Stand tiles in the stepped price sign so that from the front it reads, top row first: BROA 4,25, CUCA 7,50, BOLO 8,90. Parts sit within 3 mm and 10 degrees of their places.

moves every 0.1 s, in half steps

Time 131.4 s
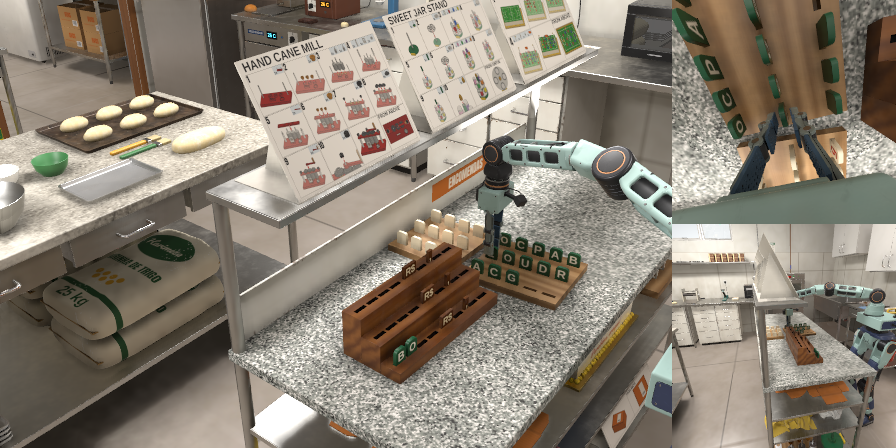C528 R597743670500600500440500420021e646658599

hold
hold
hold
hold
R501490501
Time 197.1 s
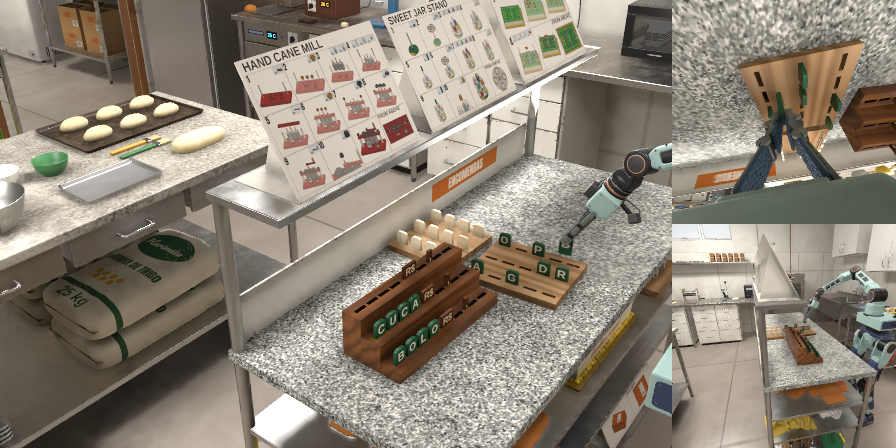C528 R643728652456586527447500415008e723628573

R406484450500474500500e472496520
R408484451500472500500
R408486451500472500500
R408486451500472500500
R406486450501474501500e463506528
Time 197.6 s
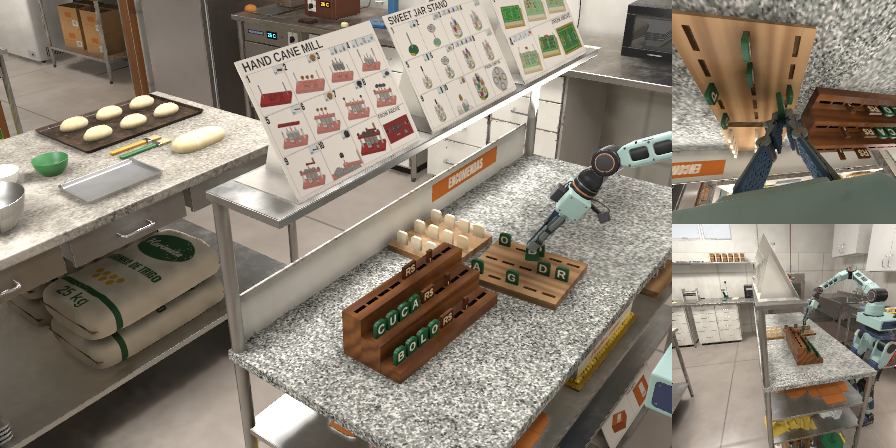C528 R615723637451586515473502404008e713627580

R409486450501474501500
R409486450501472501500
R409484450500472500500
R406484450500474500500
R406484450501474501500e443514530
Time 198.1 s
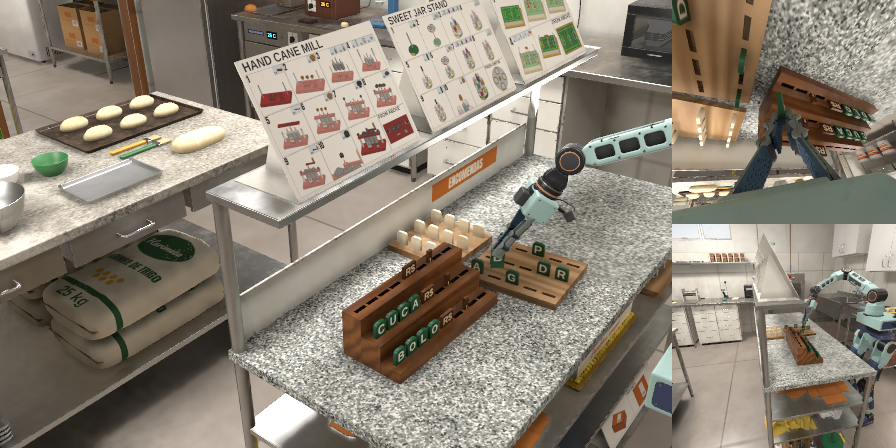C528 R589719623449586503498502400008e700628587

R406486450501472501500e442520531
R408486451501474501500e436518528
R408486451501474501500e431516525
R409486450501474501500e425518522
R408484449501472501500e423520519
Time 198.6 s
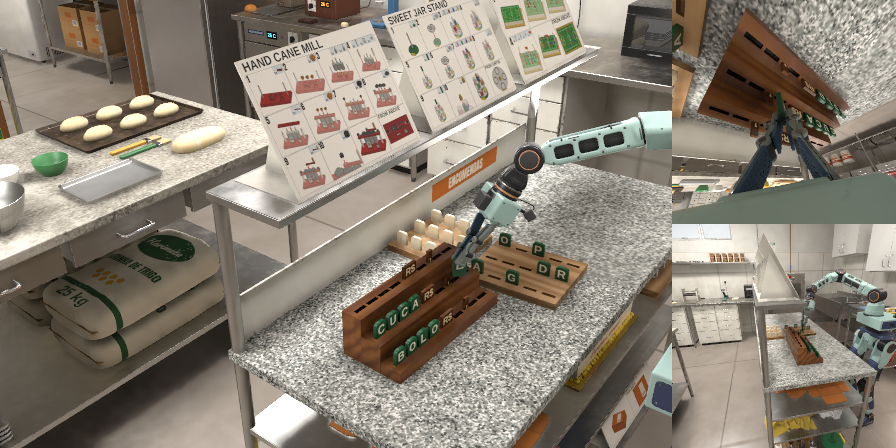C528 R564715610449586490524503403008e681633595

R409484450501474501500e419520514
R409484450501474501500e415520510
R409486450501474501500e412526507
R406486450501474501500
R408484451501474501500
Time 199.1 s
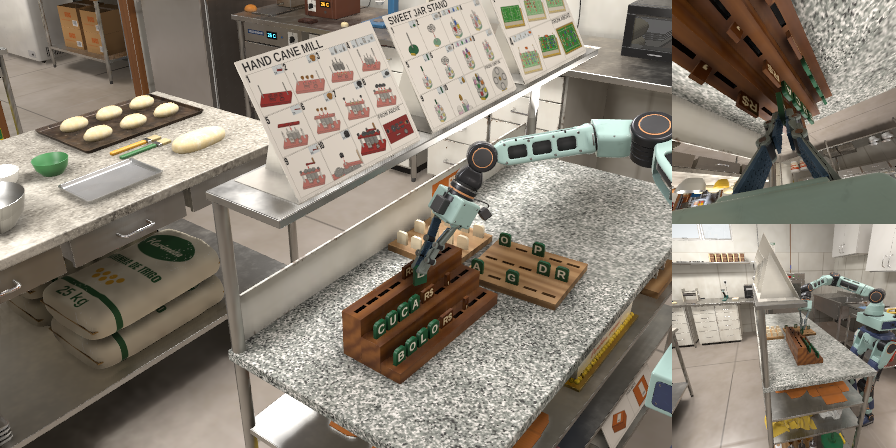C528 R539711596453586478548504412008e657639597

R409484450503474503500
R408486449503474503500
R412488453501476501500e399530472
R419488458501476501500
R430494464501480501500
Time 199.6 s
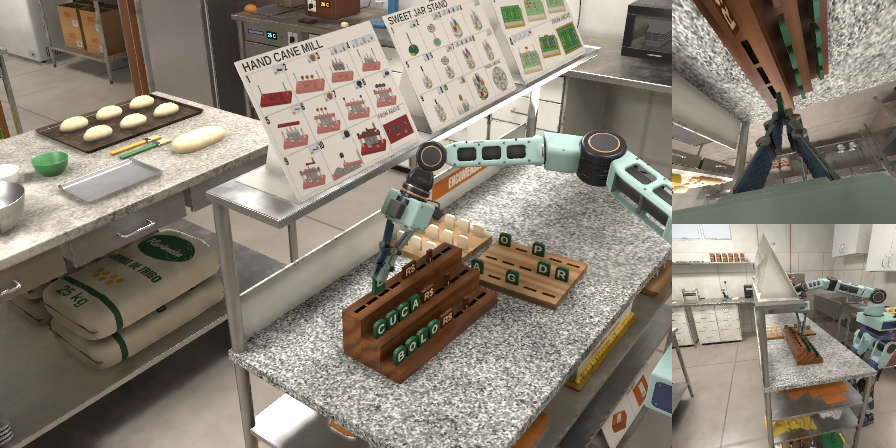C528 R514708583459586468568505427008e629647590

R448504472501486501500
R468516483500492503500
R485522492500496503500
R494522500
R499516501
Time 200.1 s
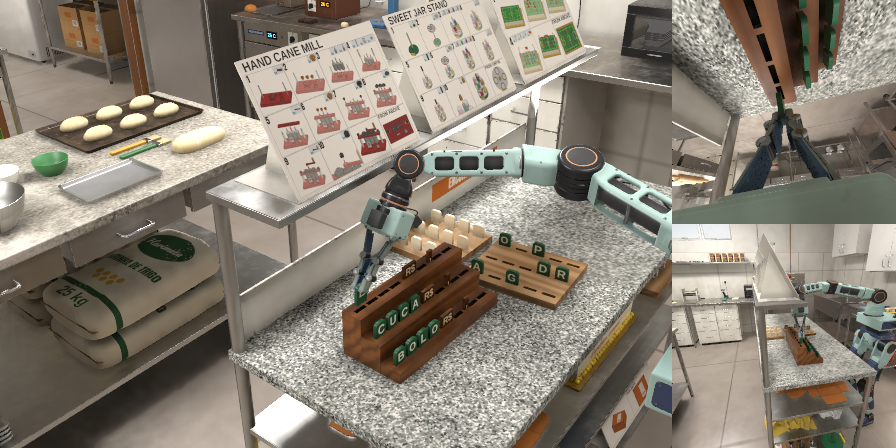C528 R506711578461585465574506433008e619651585

R500510500
R501506499
hold
R501502501
hold
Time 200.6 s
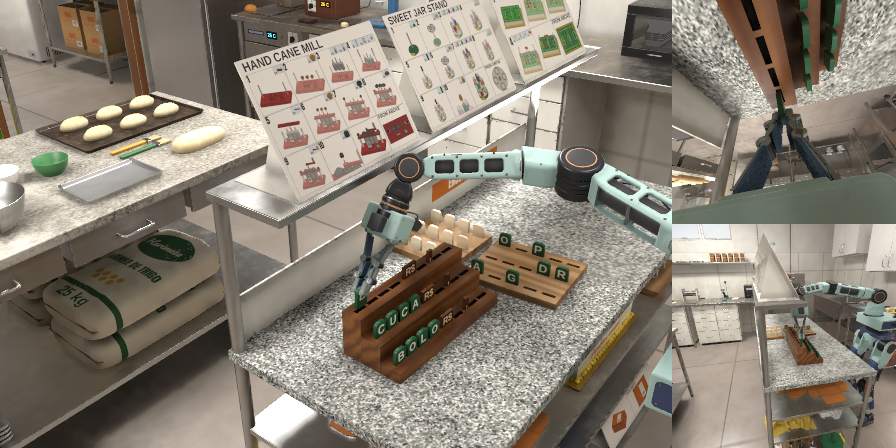C528 R506713578461585465574506433008e620652585

R500502500
hold
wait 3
R499502499
R499502496
R500504497
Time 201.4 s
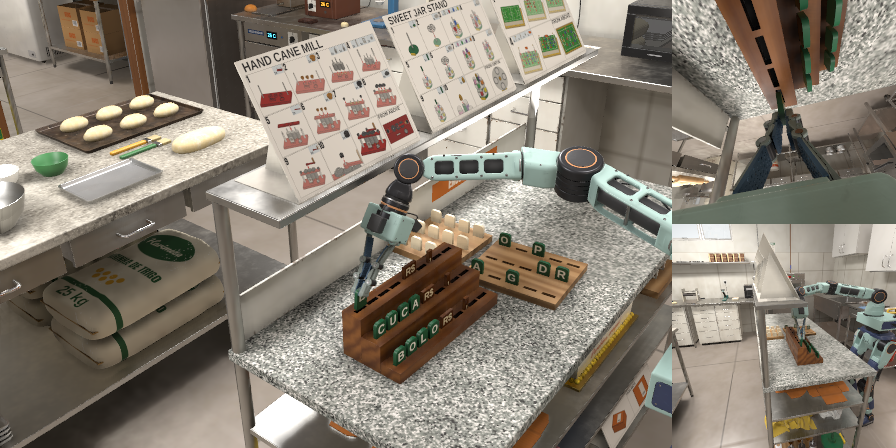C528 R506714578461585465574506433008e619652585

R500504500
R499506501
R500510500
R500512500
R500512500
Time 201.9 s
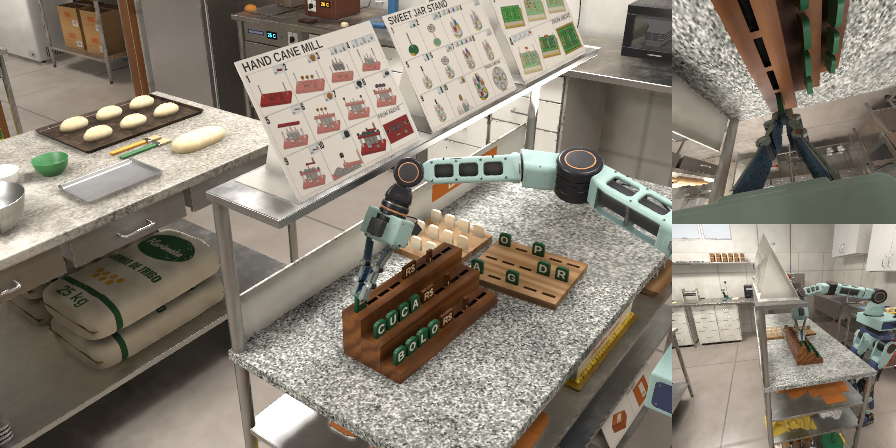C528 R506716578461585465574506433008e619653585

R500510500
R500510500
R500510500
R500508500
hold
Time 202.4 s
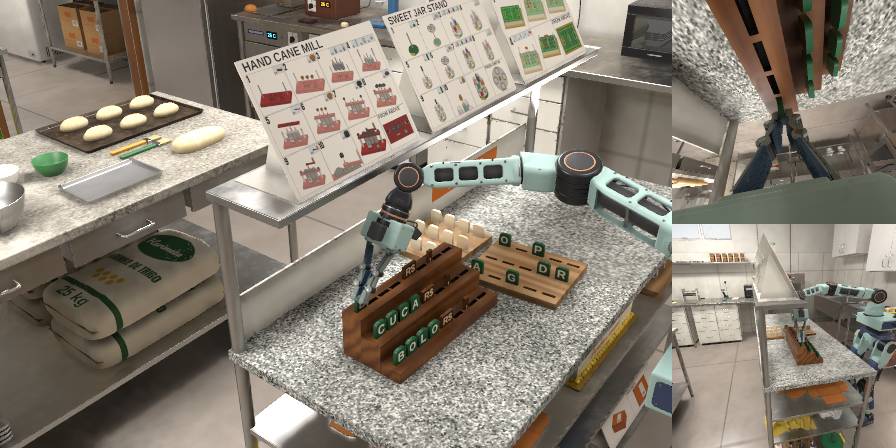C528 R506718578461585465574506433008e619654586

hold
R500502500501500499510
R500502500501500499507
hold
hold
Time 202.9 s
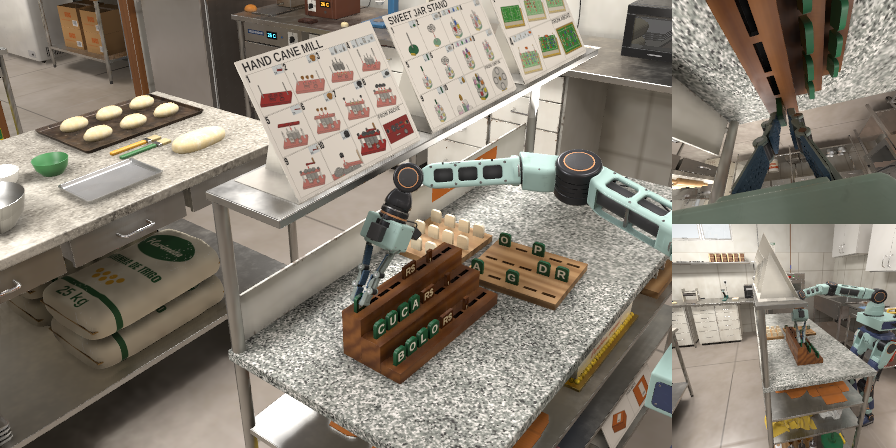C528 R506719578461586466574506433015e619654585

R500492500
R500476500
R500456500e500486497
R501436501
R519440509499506499500
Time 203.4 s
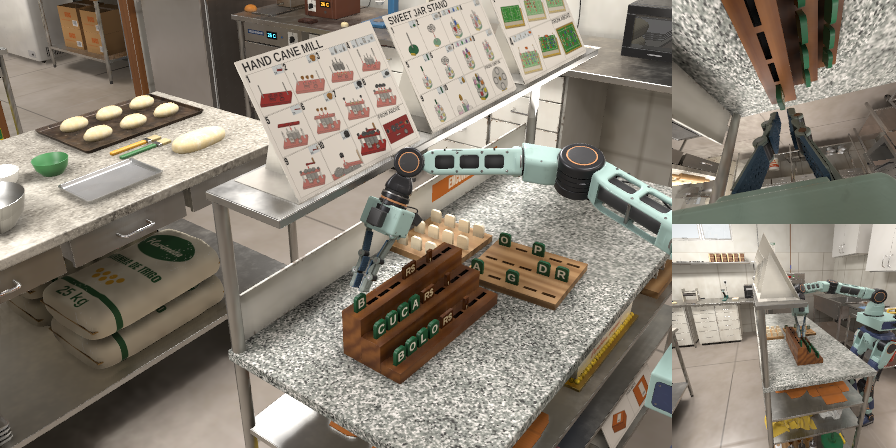C528 R506710578461586466574507433015e619650585

R554468524499518499500
R582498540500526497500
R593512543500528497500e610468541
R595516543500530497500e609472534
R594518544499530499500e605468521
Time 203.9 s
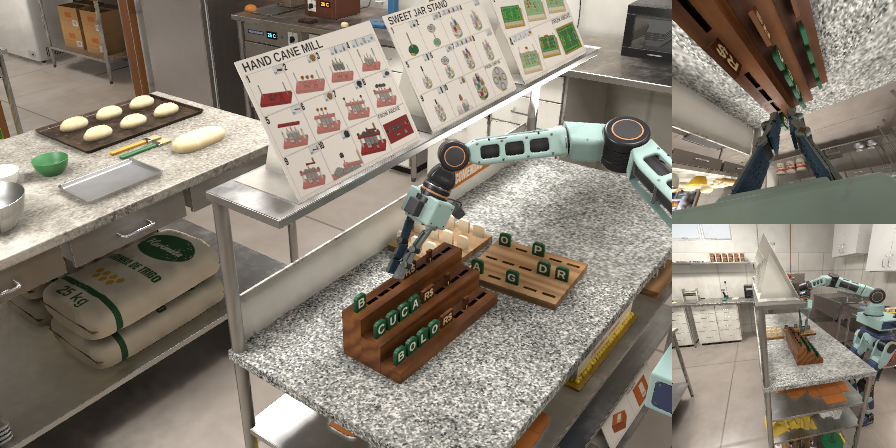C528 R529708589455586478554506416015e644640594

R595518546497530497500e597464509
R595516543499530496500e591466502
R594516545499530496500
R594518545499528496500
R595518546499528496500
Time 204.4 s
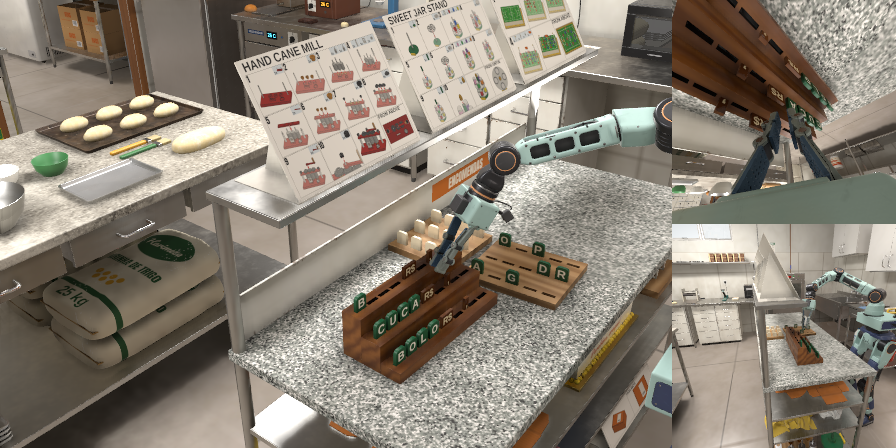C528 R555713601452587490528504404015e670630594

R594516545499530496500
R594516545499530496500e569472478
R594518545497530497500
R595518546497530497500
R595516543499530496500
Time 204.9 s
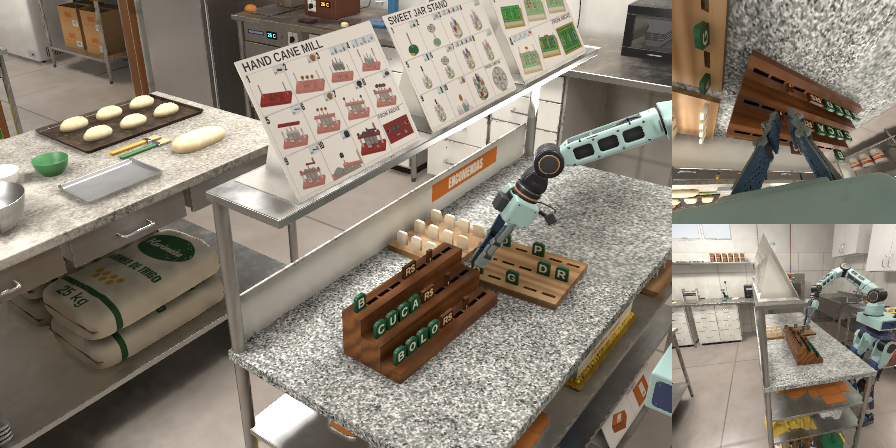C528 R581717613453588503499502400015e689622587

R593516543499530496500e553478469
R593516543497530497500
R595518546497530497500
R594516545499530499500
R594516545500530497500
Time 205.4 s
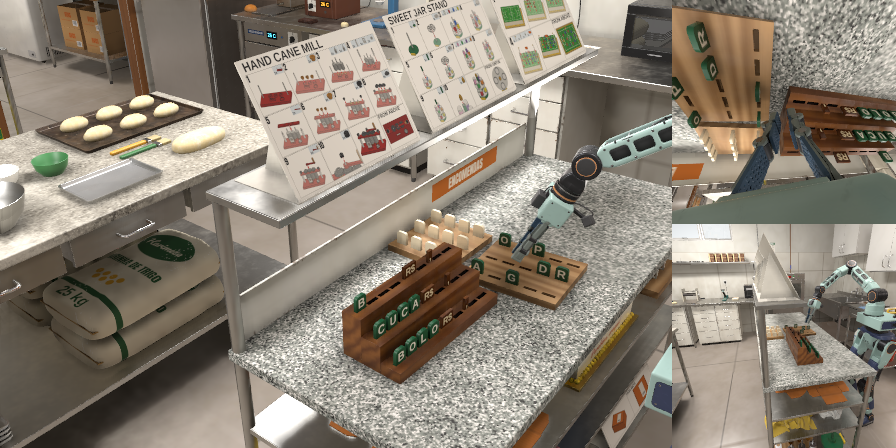C528 R607722625457589514470501404015e703616578

R594518542497530497500e534490475
R597518545497530497500e535494476
R595516546497530497500e528496477
R587518543499528499500e522496480
R577524535499526499500e516500488
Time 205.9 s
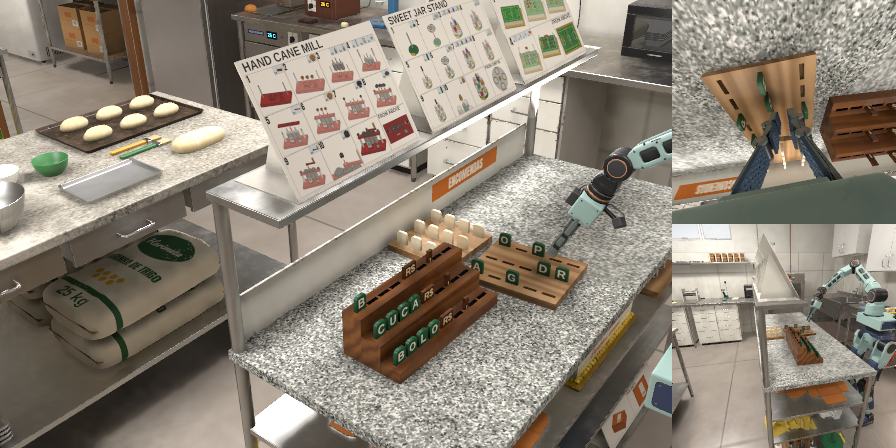C528 R632727637464590523446500416015e711615572

R558530526499518499500
R530538516500510497500
R508536506
R500524500
R501514499500500500500
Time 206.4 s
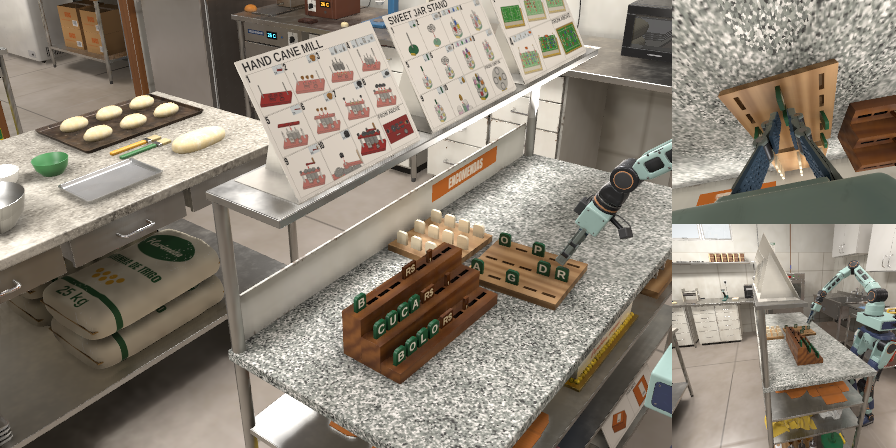C528 R638735640466591525440500420015e711617574

hold
hold
hold
R500508500500500500510
R501518501
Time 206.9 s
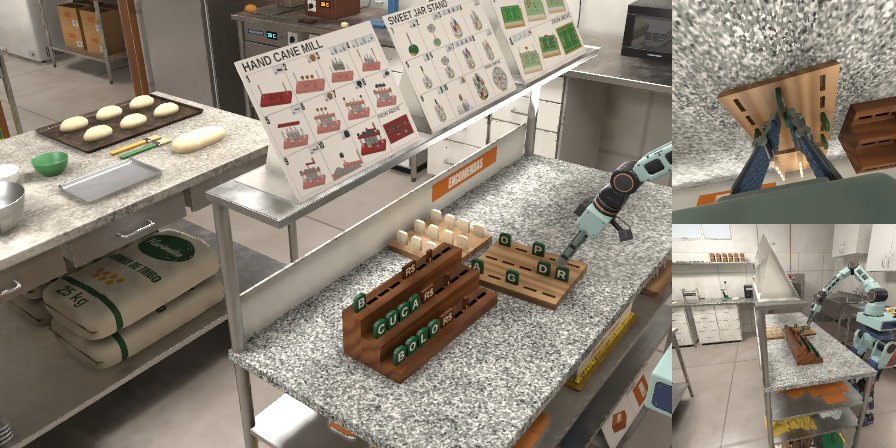C528 R638737640466591525440500420020e711618574

R501528501
R500532500
R499528499
R500518500
R500510500
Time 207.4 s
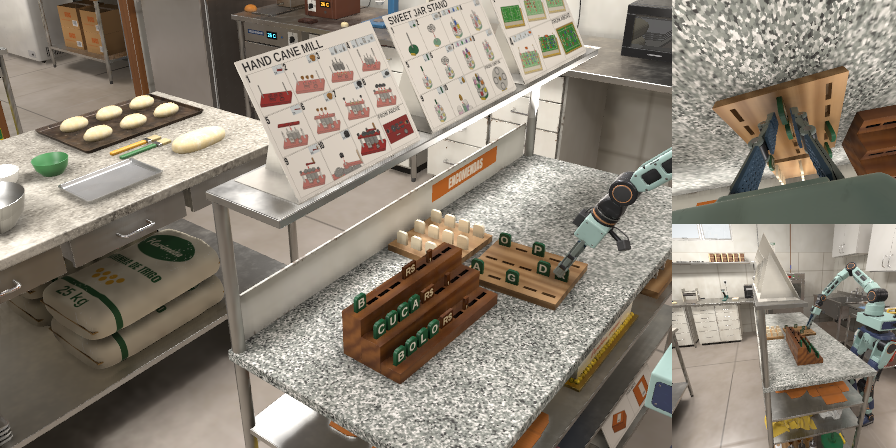C528 R638743640466591525440500420025e709620578

R500504500
hold
hold
R500500500500500500475
hold
hold
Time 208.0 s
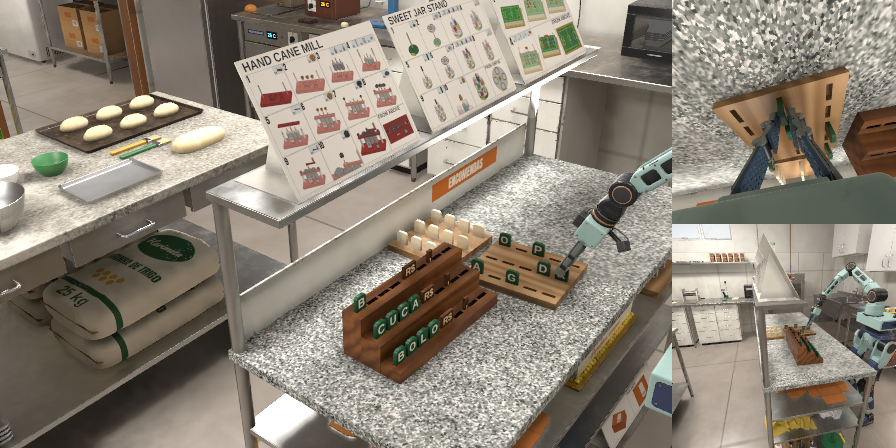C528 R638744640466591525440500420011e709620578

hold
hold
hold
R500498500
R500484500
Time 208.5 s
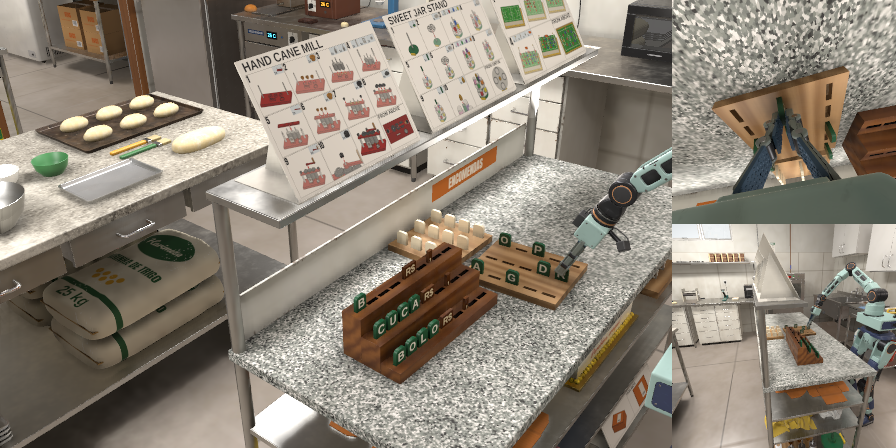C528 R638743640466591525440500420008e709620578

R500466500e514490485
R499444499e520482474
R490430495500496500500e517478471
R460440482500486500500e504486486
R427462469500476500500e487496506
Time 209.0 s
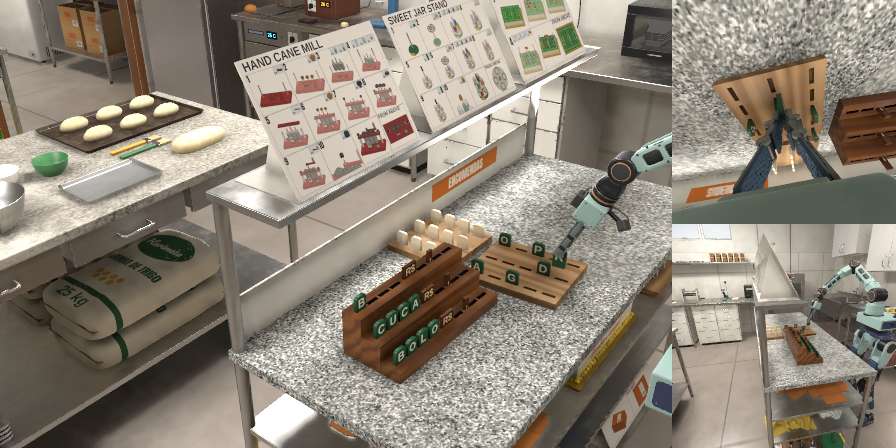C528 R635729638465591524444500417008e712615572

R410478463501470499500e475504520
R404482460501468499500
R406484458500468500500
R406484458500468500500
R407482460501468501500
